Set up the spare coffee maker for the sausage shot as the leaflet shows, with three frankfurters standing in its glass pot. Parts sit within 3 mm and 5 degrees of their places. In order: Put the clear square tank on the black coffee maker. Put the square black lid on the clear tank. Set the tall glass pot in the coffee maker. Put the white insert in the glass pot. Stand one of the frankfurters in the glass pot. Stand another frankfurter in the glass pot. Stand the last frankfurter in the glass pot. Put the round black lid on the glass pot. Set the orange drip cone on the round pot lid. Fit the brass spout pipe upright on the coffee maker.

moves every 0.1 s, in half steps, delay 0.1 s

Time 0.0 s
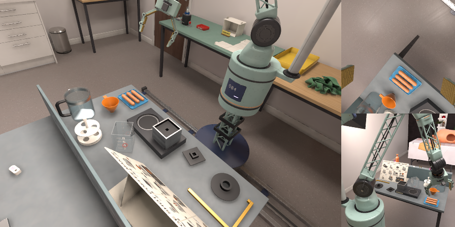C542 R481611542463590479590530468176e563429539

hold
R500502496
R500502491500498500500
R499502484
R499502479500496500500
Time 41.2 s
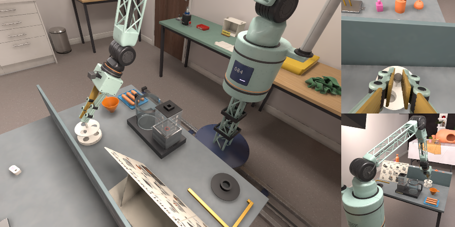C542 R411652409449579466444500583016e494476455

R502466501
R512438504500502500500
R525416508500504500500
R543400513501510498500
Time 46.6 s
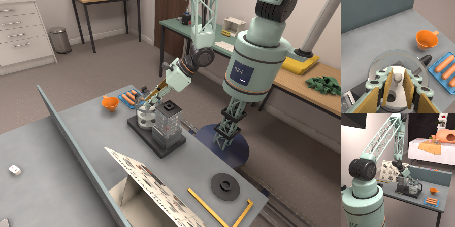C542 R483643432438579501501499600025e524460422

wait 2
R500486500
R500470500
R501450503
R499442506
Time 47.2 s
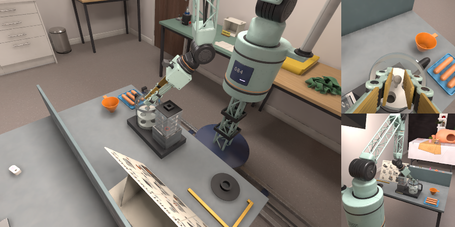C542 R483639432438579501501500600025e526456424

R489448526500502500500
R479464550500506500500
R465484579500514500500
R456496601500524500500
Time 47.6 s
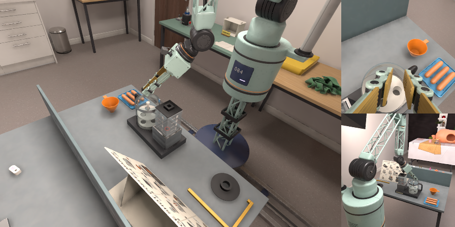C542 R479629440438579503504500600025e529445433

R452510613501534503500
R452522613501542503500
R453536611503548504500
R456544610504548502500
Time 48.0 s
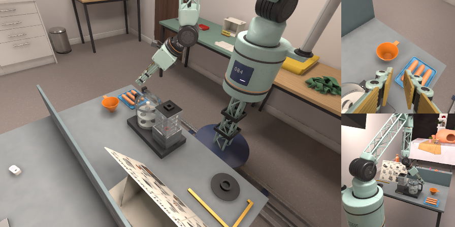C542 R469632464441579518530501595025e518446447

R459558603505548503500
R460566598504548504500
R464578589503542504500
R468584582504534502500
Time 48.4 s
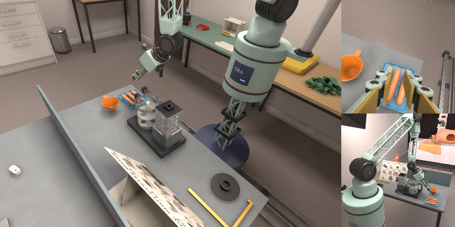C542 R460645486450578538561501579025e505459454

R473586567504522502500
R478582547504512502500
R487562527
R493540510
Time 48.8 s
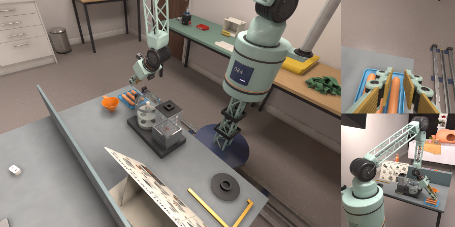C542 R454663500456577546572499569025e491478460

R497520501499500502500
hold
hold
R503500499
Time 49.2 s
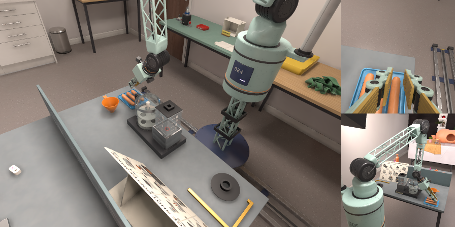C542 R453667500456577546572500569025e488484460

hold
hold
R498514504
R496528504
R493540505
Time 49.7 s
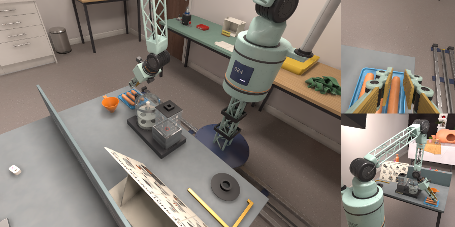C542 R453667501456577546572500569025e488485461

R493542505500498500500
R496538504
R496526503
R497512501
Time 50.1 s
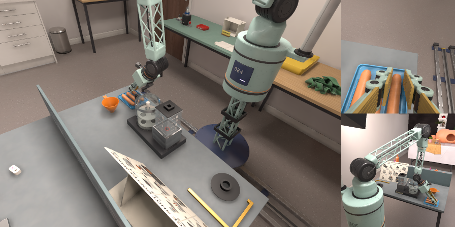C542 R452676502456577546572499570025e484493461

R496506498
R496504498
R498506499
hold
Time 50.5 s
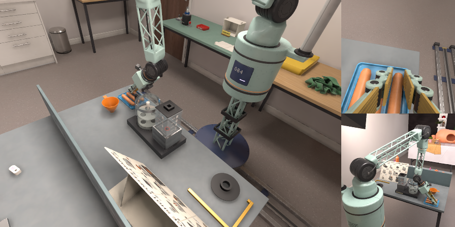C542 R451678502455577546572500570025e484496461

hold
hold
R500500500500500500491
hold
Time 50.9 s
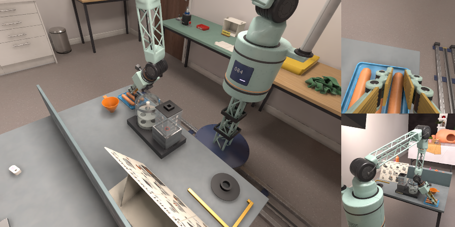C542 R451679502455577546572500570025e483496461

hold
hold
hold
hold
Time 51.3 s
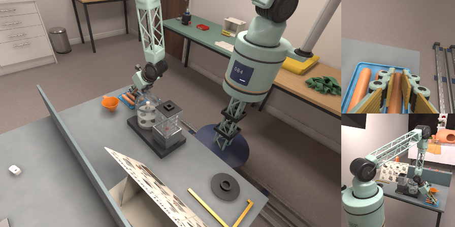C542 R451679502455577546572500570017e483496461

hold
hold
R503488499500500500503
R504474496
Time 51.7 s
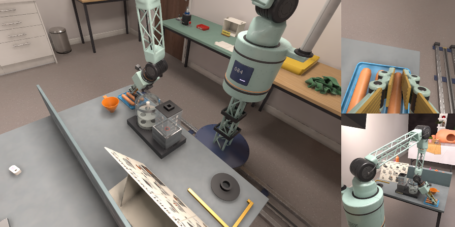C542 R451679502455577546572500570017e483496461

R511452488
R519438480
R530434472
R536438464
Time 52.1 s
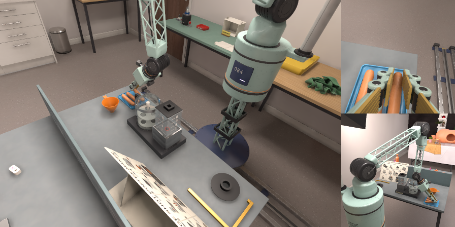C542 R454669499455577546571500570020e488486459

R543448455
R550458449
R552474446
R548488448
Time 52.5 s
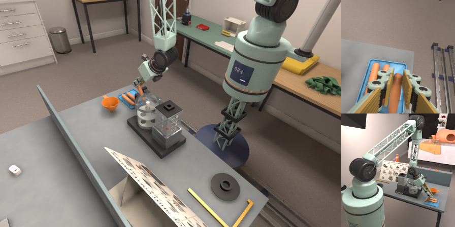C542 R463657490455577545571501570020e497474450

R538498461
R523502476500502500496
R512502490
hold
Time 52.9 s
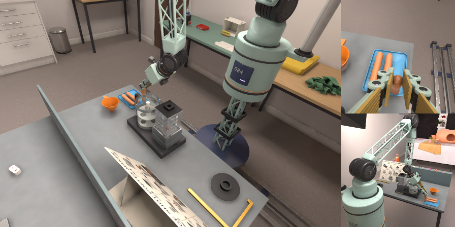C542 R471656481455576546572501570019e504473439

R500502500501500498500
R498500499
R498494499
R500484500
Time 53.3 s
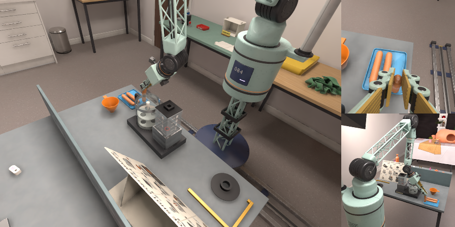C542 R472656481455576546572500570016e504473438

R500464496498498499500
R501442489500494500500
R503420481500482500500
R502408470500468500500
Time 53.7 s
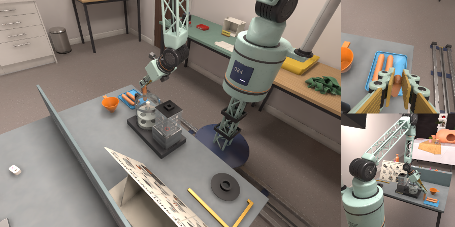C542 R472650480455577545571500571016e508465440

R501402462500454500500
R500406455500442500500
R500418451500436500500
R503426450500434500500
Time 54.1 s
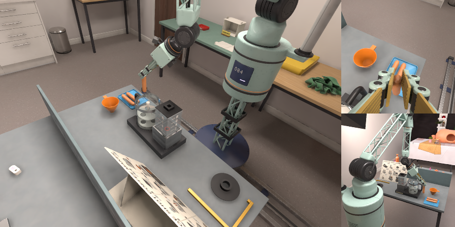C542 R472627471442577528543500590016e520444447

R503432445500434500500
R503438441498434499500
R504446435496434500500
R504452430496434500500
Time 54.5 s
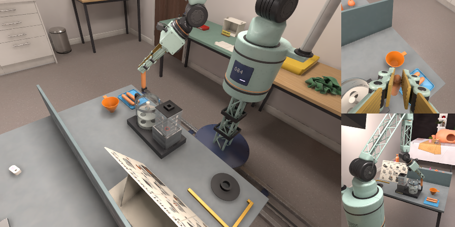C542 R473612459436577499496498600016e528429461

R505456424496436498500
R506466416496440498500
R506480413496446498500
R505500420496460498500
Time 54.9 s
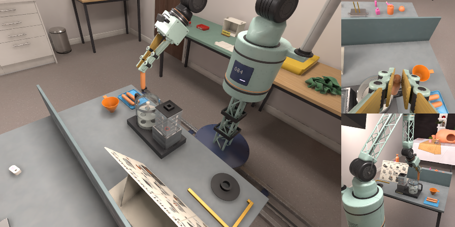C542 R475602443443577471452498588016e534420472

R503516437496474498500
R502528456496484500500
R501532476
R500526491
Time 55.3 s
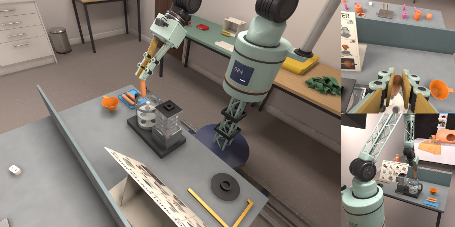C542 R476605429451577460435498576016e532422469

R499516497
hold
R500502500498498499500
hold
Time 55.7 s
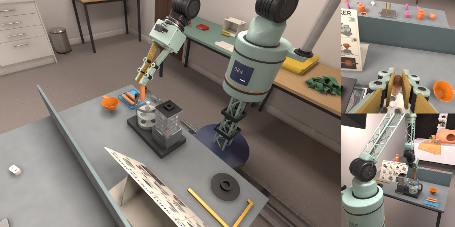C542 R475609427451577458434499575016e528426468

hold
hold
hold
R500500500
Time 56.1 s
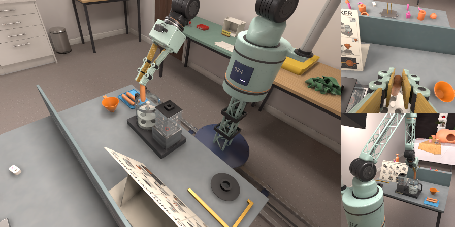C542 R476609427452577457433500575016e528426468

hold
hold
hold
hold
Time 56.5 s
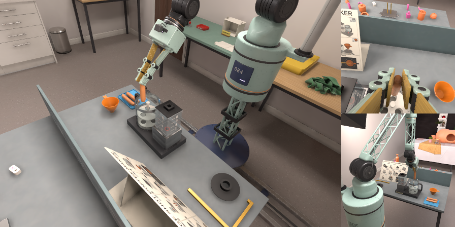C542 R476609427452577457433500575016e527426468

hold
hold
hold
hold
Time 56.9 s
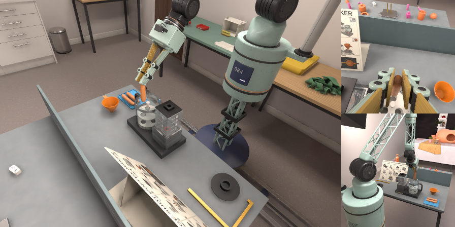C542 R476609427452577457433500575016e527426468

hold
hold
R500514500
R501530498501500503500
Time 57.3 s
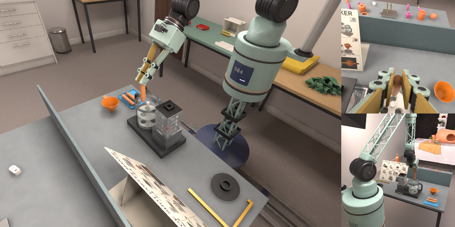C542 R476609427452577457433500575016e527426468

R500544496504500506500
R503554495505502507500
R502556496504502504500
R501556498503500504500
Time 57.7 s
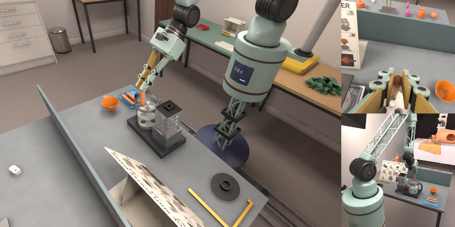C542 R476617426450576459433496575016e521435462

R500548500
R503540499
R502532501
R500528500
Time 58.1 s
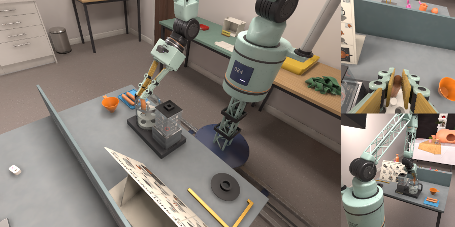C542 R476628426449576460433495574016e513446457

R500528500
R500528500
R500526500
R500522500
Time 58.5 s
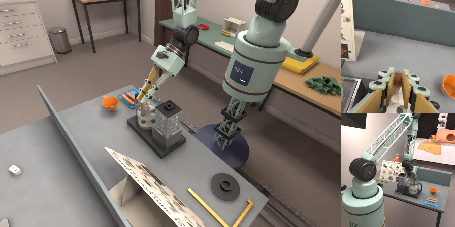C542 R476635426449576460434495574016e508453455

R500512500
hold
hold
hold
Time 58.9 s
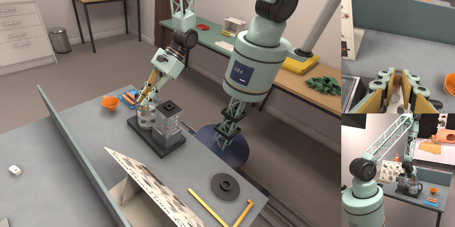C542 R476638426449576460434495575016e506456454

hold
hold
hold
hold
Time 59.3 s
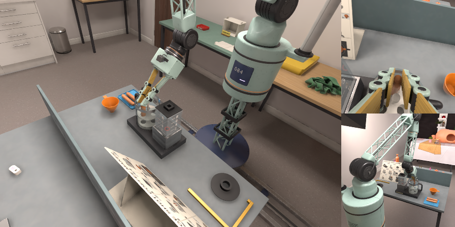C542 R476638426449576460434495575016e506456454

R500500500500500500508
hold
hold
hold
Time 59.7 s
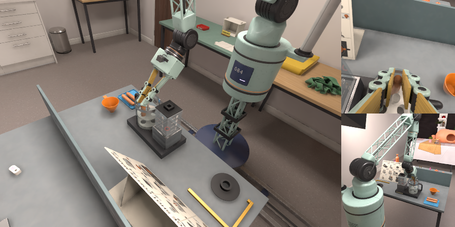C542 R476638426449576460434495575021e506456454

hold
hold
R500498500
R500486500
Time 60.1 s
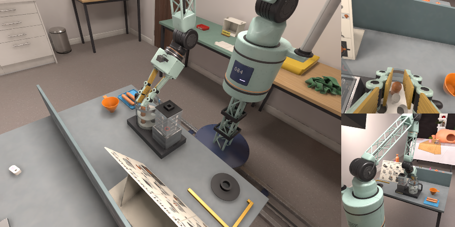C542 R476638426449576460434495575025e506456454

R498472504
R495462515500502500500
R487462531500506500500
R473472558501516498500
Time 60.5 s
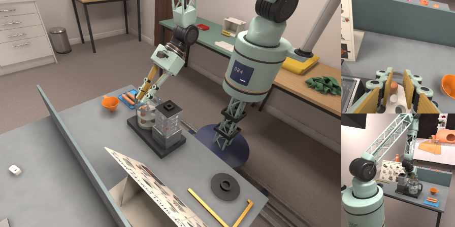C542 R476633427448576460434494575025e509451457

R462484584502530496500
R457500599501548494500
R455512603501564494500
R457520599503572495500
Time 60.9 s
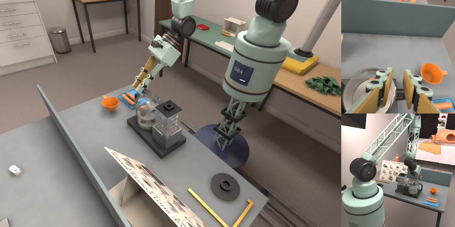C542 R468629444443577472452497587025e510445466

R459528596504576493500
R461534590504576493500
R465540583504574493500
R470546577503572495500
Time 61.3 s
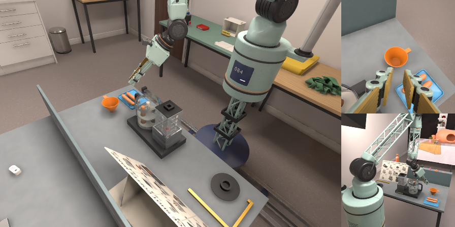C542 R459634465441581501502500600025e508448464

R473548571503570495500
R471560571500566496500
R469576574499564497500
R469584571499550497500
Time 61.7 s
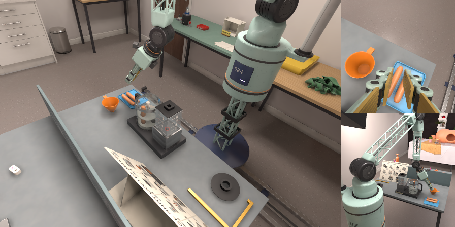C542 R452645482453584527550500586025e502457463

R474586556501532498500
R484570537500516500500
R491552518
R497528505
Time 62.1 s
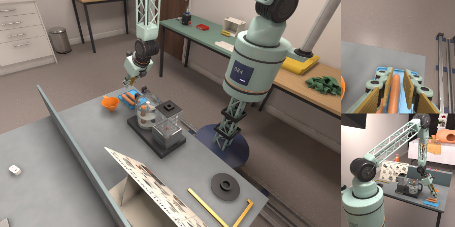C542 R446663494464585538572500570025e491473467

hold
hold
hold
R500504500
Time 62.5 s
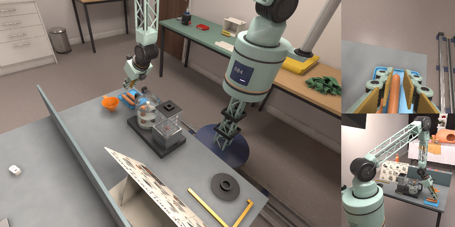C542 R446666495463585538572500570025e489477467

R498516504
R496530504
R494544504502498501500
R494548504
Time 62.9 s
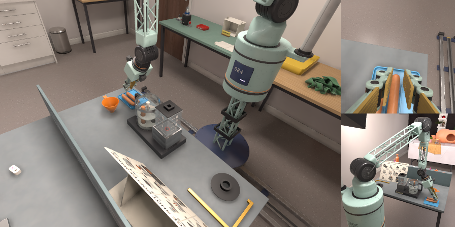C542 R446670495463585538572500570025e488480467

R496540504
R497528505
R499514502
hold
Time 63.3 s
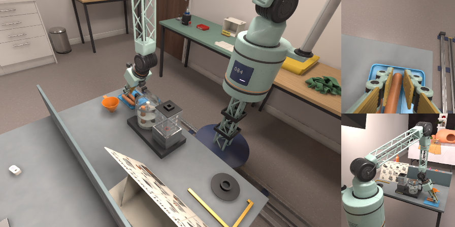C542 R444678496463585538571499570025e484489467

hold
R500498500498500499492
R500500500
hold
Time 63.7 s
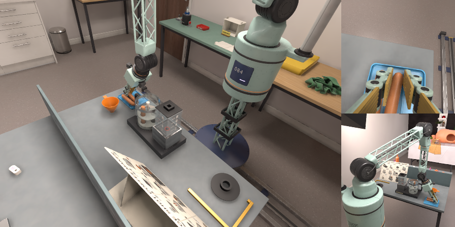C542 R445679496463585538571500570025e484489467

hold
R500500500500500500497
hold
hold
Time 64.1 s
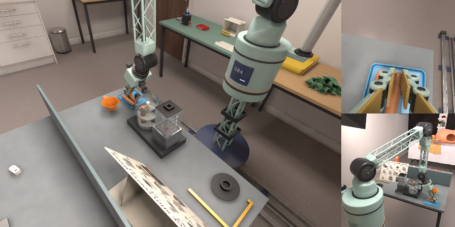C542 R444679496463585538571500570015e484489467

hold
R503488499502498501505
R504472496
R511452488
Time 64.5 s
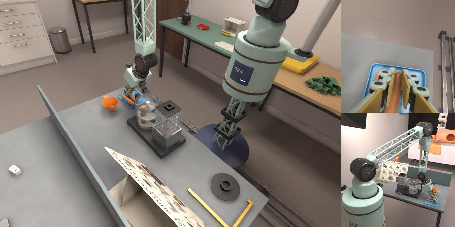C542 R445678496463585538571500571015e484489467

R518438482
R528434471502500501500
R537438463
R546448454504502502500
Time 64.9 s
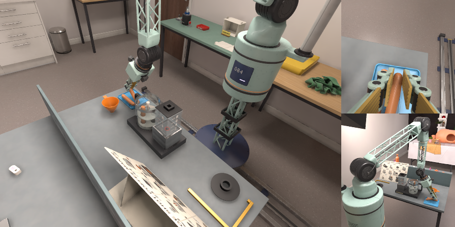C542 R449666492461584538570500571020e490477464

R550458449504502502500
R552472446
R552488450503502499500
R539498462
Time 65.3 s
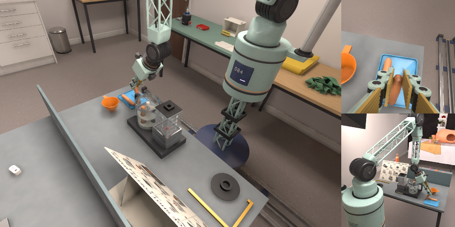C542 R459656481460583539570501571020e500468452

R524502474501500498496
R510502489500500500500
hold
hold
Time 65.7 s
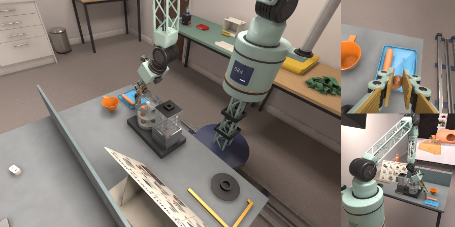C542 R465656475460582540571500571016e504468444

hold
R500494500
R500484500
R502464496
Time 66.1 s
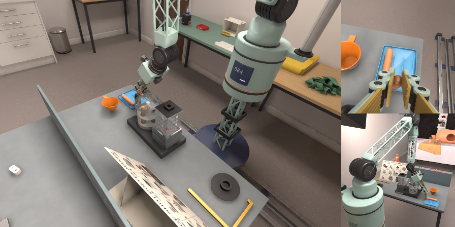C542 R465655475460583540571500571016e504467445

R504444491
R509422482501494498500
R514404471501490498500
R520394461500484500500
